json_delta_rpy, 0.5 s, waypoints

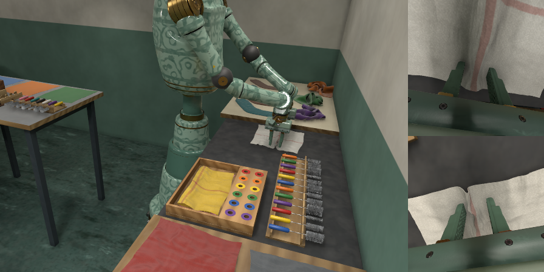R 445 -93 13, 0 0 -100, -99 10 0, 35. L 464 86 13, 0 0 -100, -99 11 0, 37. Base. Camera 455 -1420 646, -24 87 -43, 96 28 5

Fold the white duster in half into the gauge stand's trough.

{"right": {"position": {"x": -1.3, "y": -0.4, "z": -1.3}, "rotation": {"roll": -0.1, "pitch": 0.3, "yaw": 0.0}, "grip": 0.26}, "left": {"position": {"x": -1.9, "y": 0.6, "z": -2.4}, "rotation": {"roll": -0.2, "pitch": 0.2, "yaw": 0.0}, "grip": 0.27}, "base": {"forward": 0.0, "left": 0.2, "turn_left": 0.0}}
